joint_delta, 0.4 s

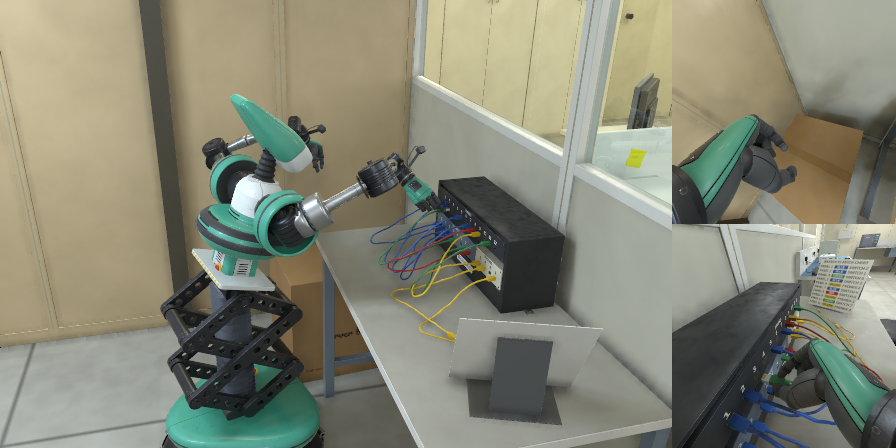R joints 139 22 -121 86 -105 103 -10, 662 -202 953, 61 -19 -77, -25 -97 4, 0, tips 17 36 124, 17 59 125, 7 45 63, -10 43 56, -22 42 51. L joints 107 88 -63 129 -108 93 -99, 490 345 962, 14 -17 -98, -76 -65 0, 14, tips 15 -27 124, 15 -68 126, 6 -43 74, -10 -40 66, -21 -39 59. Torso joints 117. Base. Camera -604 -1747 1776, 45 80 -41, 87 -49 0

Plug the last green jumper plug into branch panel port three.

R487487507441518500461499t503523491i503477490m500500500r500500500l501500500 L500500500500500500500501t500500500i500500500m500500500r500500500l500500500 B500500500
